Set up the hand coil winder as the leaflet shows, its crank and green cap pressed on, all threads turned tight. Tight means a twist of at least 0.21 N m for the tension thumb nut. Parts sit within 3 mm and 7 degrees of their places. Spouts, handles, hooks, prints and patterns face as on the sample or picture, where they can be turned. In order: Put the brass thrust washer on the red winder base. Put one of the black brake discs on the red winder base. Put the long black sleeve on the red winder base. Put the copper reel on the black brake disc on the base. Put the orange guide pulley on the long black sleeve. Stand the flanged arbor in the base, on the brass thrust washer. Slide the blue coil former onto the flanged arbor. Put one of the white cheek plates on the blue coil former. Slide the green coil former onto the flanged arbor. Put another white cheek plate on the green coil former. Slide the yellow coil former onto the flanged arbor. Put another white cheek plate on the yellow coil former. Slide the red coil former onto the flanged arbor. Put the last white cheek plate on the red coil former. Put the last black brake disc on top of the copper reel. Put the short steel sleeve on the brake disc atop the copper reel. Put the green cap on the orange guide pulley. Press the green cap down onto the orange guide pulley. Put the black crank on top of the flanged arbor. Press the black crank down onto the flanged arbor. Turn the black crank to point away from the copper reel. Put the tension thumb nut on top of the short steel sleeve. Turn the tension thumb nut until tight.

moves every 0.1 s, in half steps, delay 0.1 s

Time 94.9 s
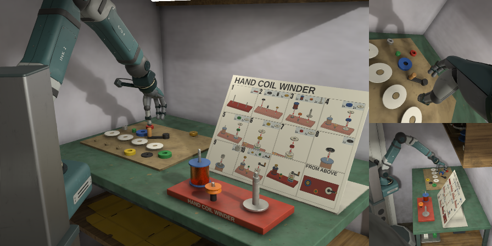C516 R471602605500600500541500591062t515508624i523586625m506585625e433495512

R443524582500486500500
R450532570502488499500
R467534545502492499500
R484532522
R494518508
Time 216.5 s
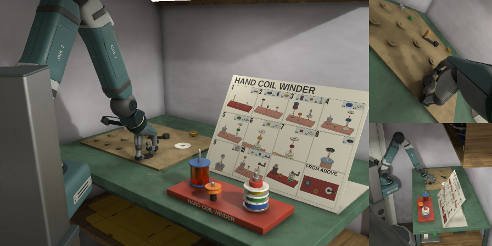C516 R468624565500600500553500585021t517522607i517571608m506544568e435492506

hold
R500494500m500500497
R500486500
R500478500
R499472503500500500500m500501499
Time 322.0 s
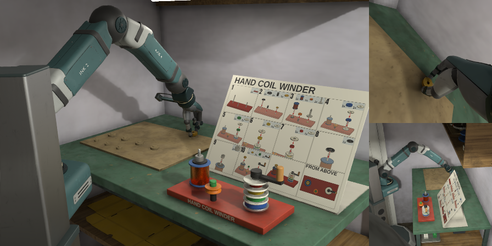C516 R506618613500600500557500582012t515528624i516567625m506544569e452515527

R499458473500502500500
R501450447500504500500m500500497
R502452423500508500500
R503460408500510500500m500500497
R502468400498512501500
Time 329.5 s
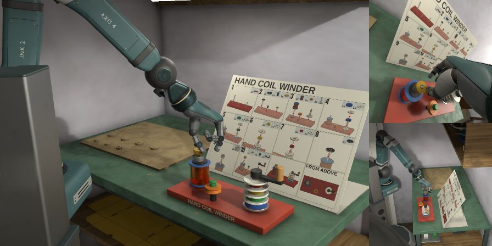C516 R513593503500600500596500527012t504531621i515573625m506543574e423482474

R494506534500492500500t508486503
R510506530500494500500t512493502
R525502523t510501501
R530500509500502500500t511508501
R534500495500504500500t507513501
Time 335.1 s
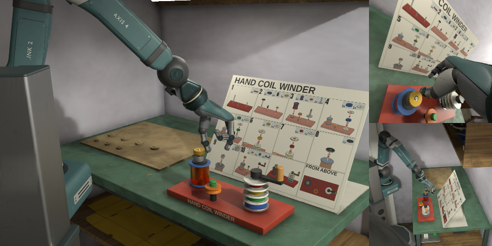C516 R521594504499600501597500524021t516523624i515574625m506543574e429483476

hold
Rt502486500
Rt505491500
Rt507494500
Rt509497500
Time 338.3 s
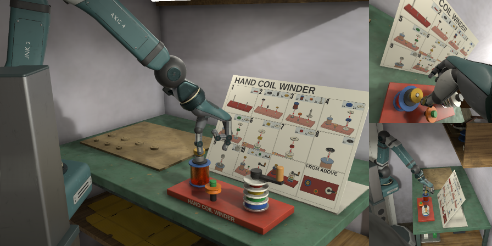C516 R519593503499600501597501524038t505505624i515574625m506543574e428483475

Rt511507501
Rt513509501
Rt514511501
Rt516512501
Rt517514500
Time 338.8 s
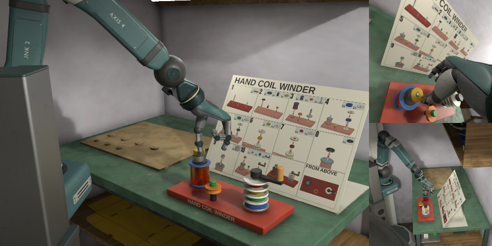C516 R519593503499600501597501525033t507510624i515574625m506543574e427483475

Rt518513500
Rt518510499
Rt518507500
Rt516501500
Rt509496501
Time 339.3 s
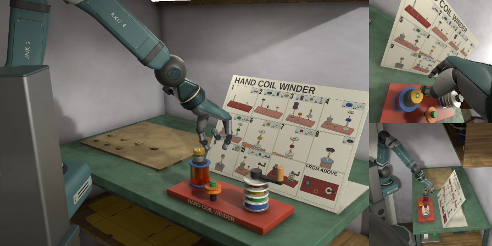C516 R519593504499600501597501525014t522529623i515574625m506543574e428483475

Rt505493501
R501500496t503491501
R503496495t501490501
R486492496t498489502
R461490498500498500500t496489502
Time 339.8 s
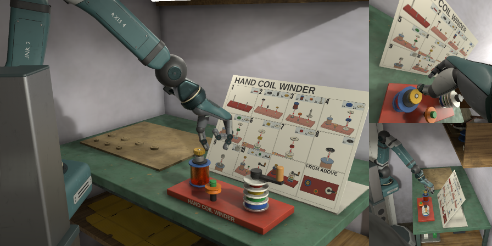C516 R519593503499600501597500524017t528526623i515574625m506543574e428483475

R445498500500496500500t494487502
R441508501500496500500t493485502
R461520503t490490500
R484524503t492501500
R496518501t496505499
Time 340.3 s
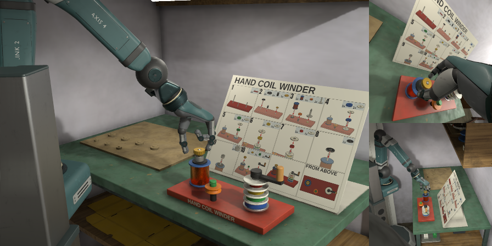C516 R508594504500600502596500526030t518514625i515574625m506543574e419482473

Rt499506500
hold
R500500500
Rt500504500i500498501
Rt500505500i500497501
Rt500505499i500496500
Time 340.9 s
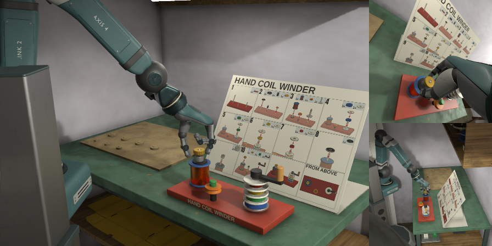C516 R508596504500600502596500526022t515522625i515573625m506543574e420482473

Rt500505500i500494500
Rt500505500i500499500
R498500501
Rt500505500
Rt500505500
hold
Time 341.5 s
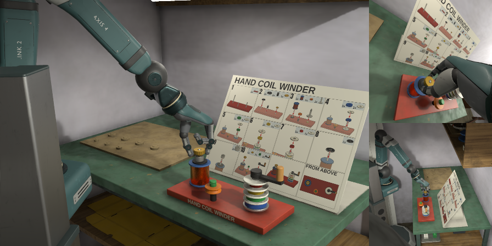C516 R508596504500600502596500526013t516529625i515572626m506543574e420482473

Rt499503499i500494499
Rt500508497i501488497m500500497
Rt501513496i502483496
Rt501513496m500500497
Rm500500497
Rm500500497
R500498500500500500500m500500497
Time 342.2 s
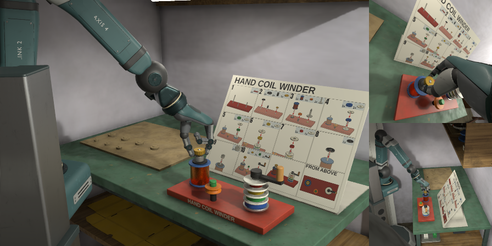C516 R508596504499600502596500526010t515531624i515570625m506544571e420482473

Rm500500497
hold
Rm500500497
hold
Rm500500497
hold
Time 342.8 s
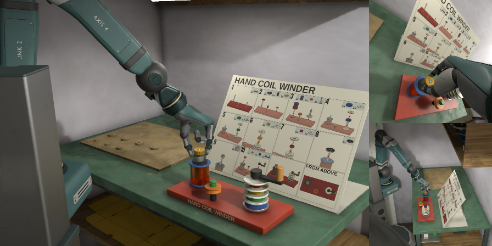C516 R508596504499600502596500526010t515531624i515570625m507544565e420482473

hold
Rm500501499
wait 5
R498498501
hold
hold
Rt501510497i501490498m500500501
Rt500497500i500503500m500500502
Rt499495500i501505500m500500503
Rt494497500i506503500
Rt488501500i512499500m500500502
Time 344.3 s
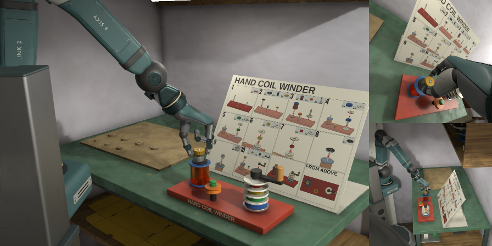C516 R508596504499600502596500526016t515528624i516574626m506544565e420482473

Rt484506500i515494500m500500502
Rt488508500i512492500
Rt496510499i504491499m500500502
Rt506513499i496488498
Rt511515498i492485496
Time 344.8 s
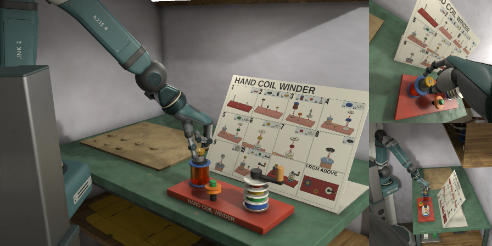C516 R507596504499600502596500526003t499536624i532565625m506544568e420482473

Rt513510500i494490498
Rt513510499m500500501
Rt513510498i494491497
Rt513511497i493491496
Rt513512496i492490496
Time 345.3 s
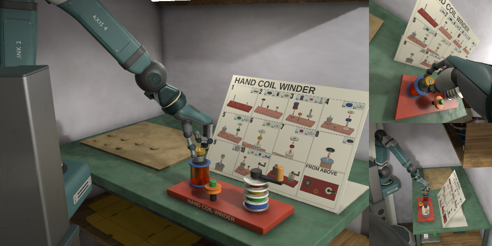C516 R507595504499600502596500526004t504535625i527564626m506544569e420482473

Rt514513495i493489496
Rt513515494i494488496
Rt511516494i495486496
hold
Rt501499500i496501500
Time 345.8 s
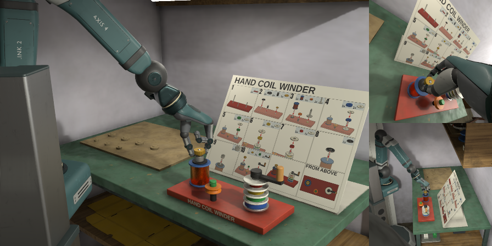C516 R508596504500600502596500527010t517532625i517569626m506544569e420482473

Rt500496500i498504500
Rt499495500i498505500
Rt496496499i503503499
Rt489499500i510500500
Rt483504500i516495500
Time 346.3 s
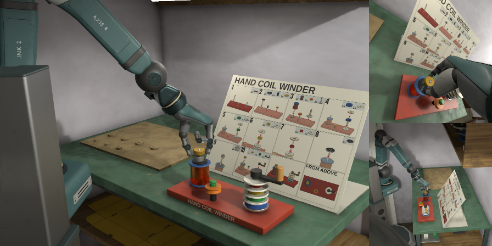C516 R507596504499600502596500526017t515527624i516574625m506544569e420482473

Rt483508500i515492500
Rt491510499i508491499
Rt502512499i499489498
Rt510515499i493486497
Rt512514498i493487497
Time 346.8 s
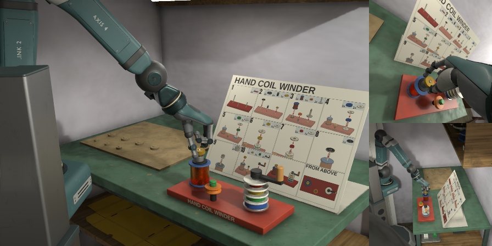C516 R507596504499600502596500526001t499537624i531563625m506544569e420482473

Rt513509499i494491498
Rt513509498
Rt514510498i494491497
Rt514511496i493490496
Rt514512496i493490496
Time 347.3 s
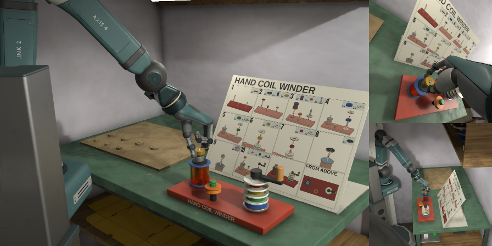C516 R508595504500600502596500526005t504534625i527565626m506544569e420482473

Rt514514495i493489496
Ri494487496
Rt510516494i495486496
hold
Rt501498500i497502500
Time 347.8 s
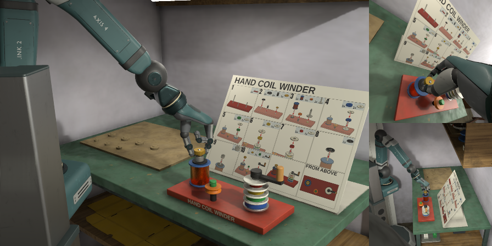C516 R508596504500600502596500527010t517532625i516570626m506544569e420482473

Rt500494500i499505500
Rt497495500i501505500
Rt491497500i507502500
Rt485502500i514497500
Rt482507500i516493500
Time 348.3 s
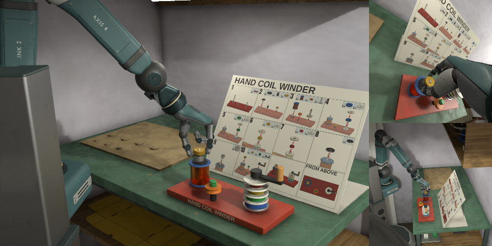C516 R507596504499600502596500526017t512527625i519574626m506544569e420482473

Rt488509499i511491499
Rt498511499i503490499
Rt508514499i495487498
Rt512515498i493486496
Rt513510499i494491497
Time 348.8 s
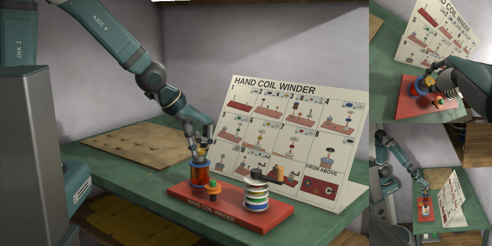C516 R507596504499600502596500526001t500537624i530562625m506544569e420482473

hold
hold
Rt512510498i495491497
Ri495490497
Rt512511497i494490497
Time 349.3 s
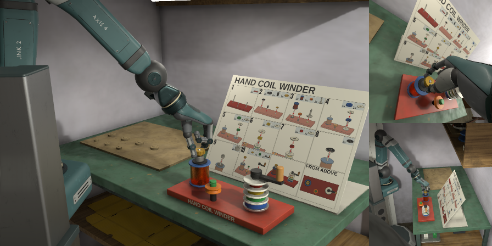C516 R507595504499600502596500526004t504535625i528564626m506544569e420482473

hold
Rt511513496i495489496
Ri496489496
Rt499500499i499502499
Rt497497499i502505500
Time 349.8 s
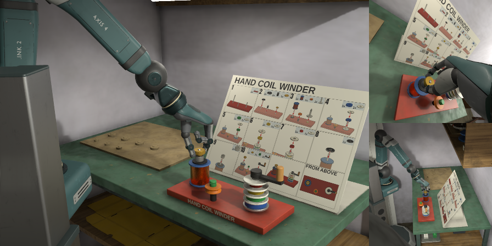C516 R508596504499600502596500527008t509532625i523568626m506544569e420482473

Rt496497499
Rt496499500i504502500
Rt494502500i505498500
Rt493505500i507496500
Rt494506500i506495500
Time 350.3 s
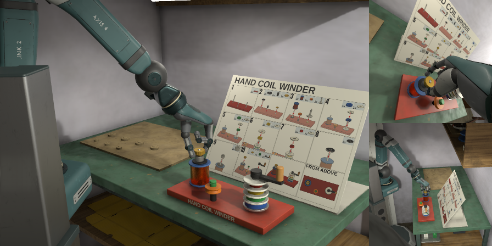C516 R508596504499600502596500526012t501531624i529570626m506544569e420482473

Rt499507500i501494500
Rt507511499i496490498
Rt511514498i492486496
Rt514510499i494490497
hold
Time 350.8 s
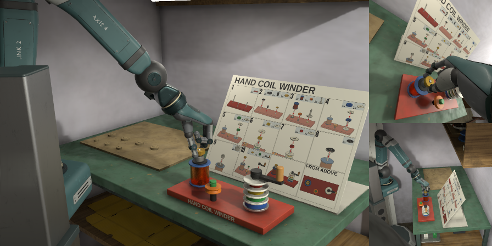C516 R507596504499600502596500526001t500538624i530562625m506544569e420482473

hold
hold
hold
hold
hold
Ri495491497
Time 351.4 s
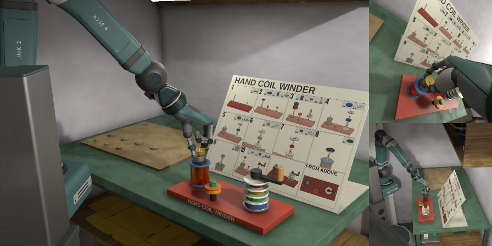C516 R507596504499600502596500526003t503536625i529563625m506544569e420482473

hold
Rt508514497i496488496
Rt504510498i499493498
Rt497502499i503500500
Rt495499499i504504500
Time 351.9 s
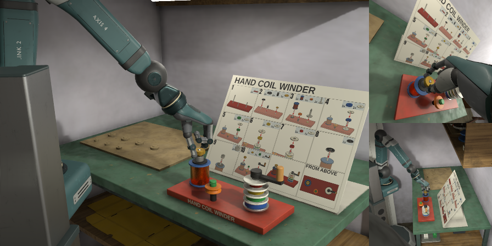C516 R507596504499600502596500526004t502536625i529564625m506544569e420482473

Rt499496499i501506500
Rt505494500i494508500
Rt512493500i488507500
Rt514494500i486505500
Rt499500500i501499500
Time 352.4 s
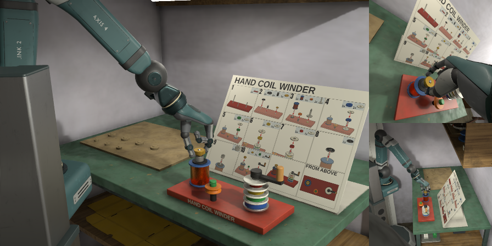C516 R508595504499600502596500526014t508529624i523573625m506544569e420482473

Rt503496500i497497500m500499504
Rt504495500i497497500m500499505
Rt506500500i493501500
Rt503506500i496502500
Rt501505500
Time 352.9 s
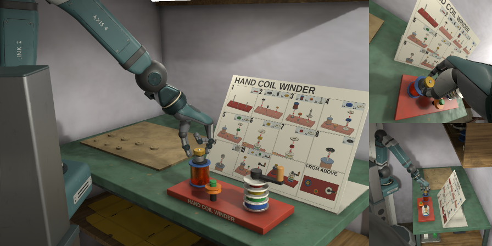C516 R508596504499600502596500526017t514526624i516573626m506543574e420482473

Rt501505500i500501500
Rt500504500
hold
Rt500502499i500495499
Rt501507497i501490498m500500497
Rt501512496i501486497
Rt501513496m500500497
Rm500500497
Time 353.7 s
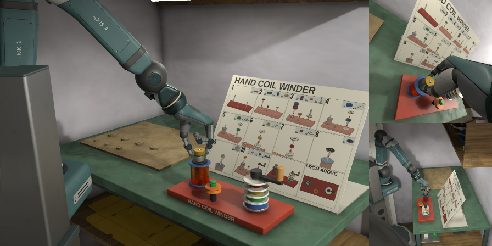C516 R508596504499600502596500526010t515532624i515571625m507544572e420482473

Rm500500497
Rm500500497
Rm500500497
hold
Rm500500497
hold
Rm500500497
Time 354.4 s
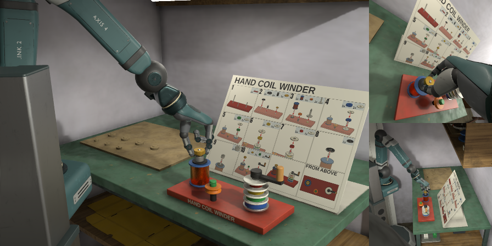C516 R508596504499600502596500526010t515532624i515571625m507544566e420482473

hold
hold
Rm500501499
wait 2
Rt501511497i501489498m500500501
Rt500498500i500502500m500499502
Rt499495500i501505500m500499503
Rt494496500i505504500m500500503
Rt488501500i511500500m500500503
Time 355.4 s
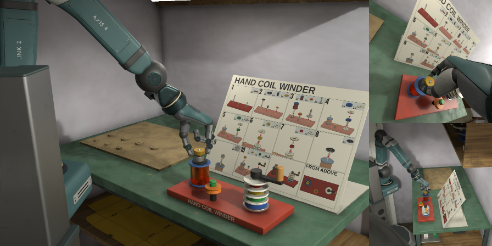C516 R508596504499600502596500526015t514529624i516574625m507544565e420482473

Rt484506500i515494500
Rt487508500i513492500m500500502
Rt496510499i505491499
Rt506513499i497489498
Rt511515498i493486497m500500501
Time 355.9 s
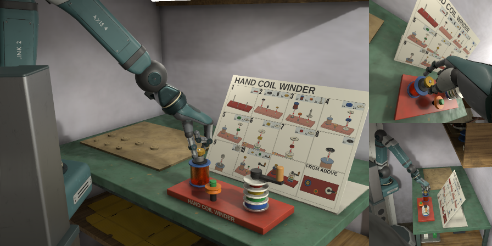C516 R507596504499600502596500526003t498537624i532566625m507544568e420482473

Rt513510500i494491498
Rt513509499
Rt514509498i495492497
Rt513511497i494492497m500500501
Rt513512496i493491497
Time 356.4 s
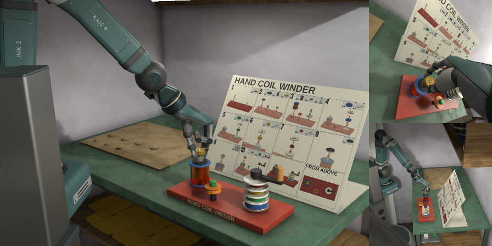C516 R507595504499600502596500526005t503535625i527565625m507544569e420482473

Rt514513495i493490496
Rt513514495i493489497
Rt512515494i494488496
Rt510516494
Rt504500499i497501500
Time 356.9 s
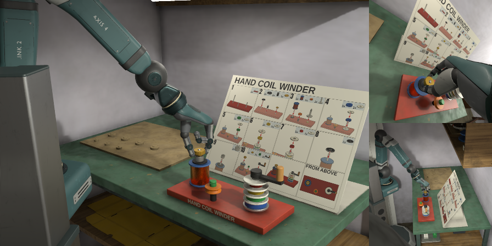C516 R508596504500600502596500526010t513532625i516570625m507544570e420482473

Rt503497499i499504500
Rt501496500i499505500
Rt497497500i502503500
Rt490499500i509501500
Rt484504500i515496500
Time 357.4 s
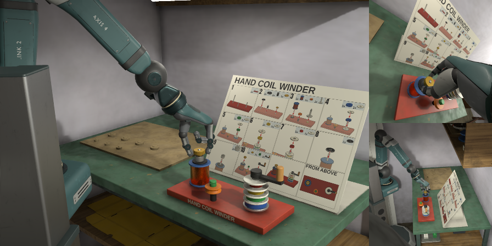C516 R508596504499600502596500526016t515528624i515575625m507544570e420482473

Rt484508500i516492500
Rt490509500i509491500
Rt501512499i500489499
Rt509515498i494487497
Rt512515498i493487496
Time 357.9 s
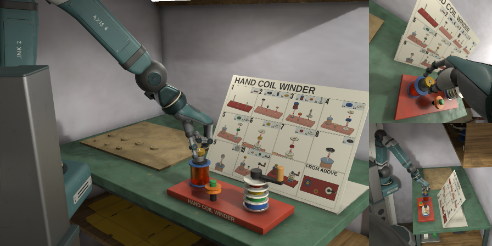C516 R507596504499600502596500526002t498537624i530564625m507544570e420482473

Rt513509499i495492497
hold
Rt513510498i494492497
Rt513511497i493492497
Rt514512496i492491497
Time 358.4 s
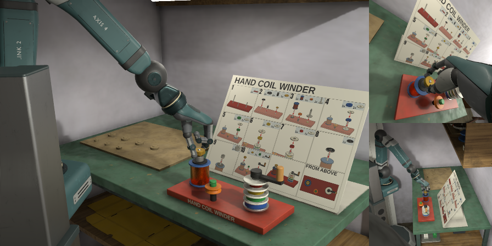C516 R507596504499600502596500526005t503535625i526565625m507544570e420482473

Rt514513495i493490497
Rt513515494i494488496
Rt511516494
hold
Rt503499499i498503500
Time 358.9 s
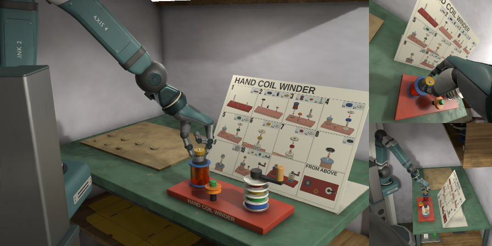C516 R508596504500600502596500526010t514532625i515570625m507544570e420482473

Rt502496499i499505500
Rt500496499i500505500
Rt493498500i506502500
Rt486502500i513498500
Rt482507500i516493500
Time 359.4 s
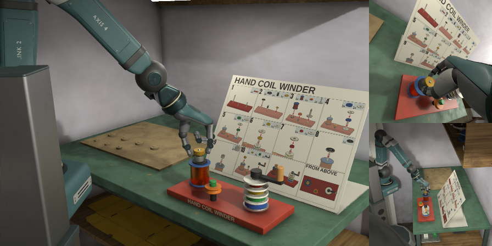C516 R508596504499600502596500526016t512528624i518575625m507544570e420482473

Rt487509500i512492500
Rt497510500i504491499
Rt507513499i496488498
Rt512515498i493486497
Rt513510499i494491498
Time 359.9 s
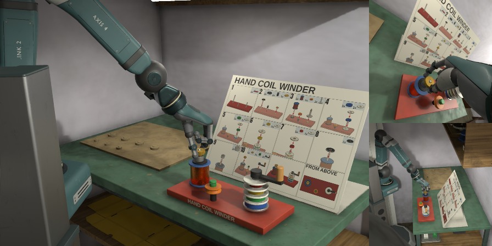C516 R507596504499600502596500526001t499538624i530563624m507544570e420482473

hold
R503500501t512510498i495492497
hold
Rt512512497i495492497
Ri495492497
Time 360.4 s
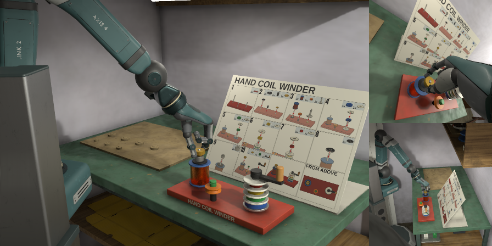C516 R507596504499600502596500526004t503535625i527565625m507544570e420482473

Rt512513496i495491497
Ri495490497
Rt510514496i496490497
Rt500501499i499503500
Rt498498499i501505500
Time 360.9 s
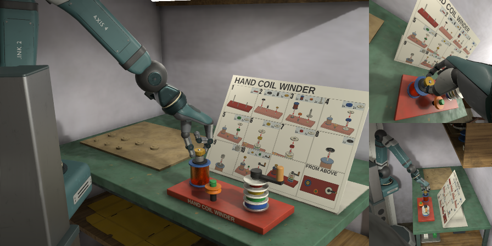C516 R508596504499600502596500527009t508532625i521568625m507544570e420482473

Rt497498499i502505500
Rt497499499i504503500
Rt494502500i507499500
Rt492505500i508496500
Rt492506500i507494500
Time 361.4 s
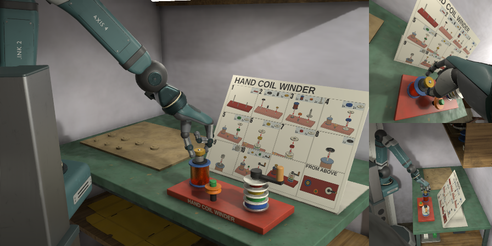C516 R508596504499600502596500526013t502531624i528572625m507544570e420482473

Rt498508500i503493500
Rt505511499i497490498
Rt511514499i493487497
Rt514511499i493490497
hold
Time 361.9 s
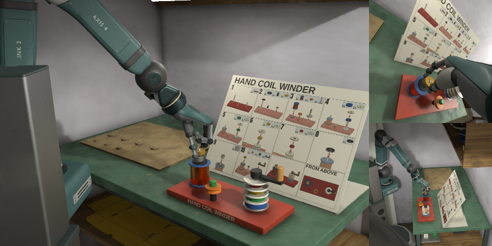C516 R507596504499600502596500526001t500537624i529563624m507544570e420482473

Ri496492498
hold
Ri497492498
hold
Ri496492497
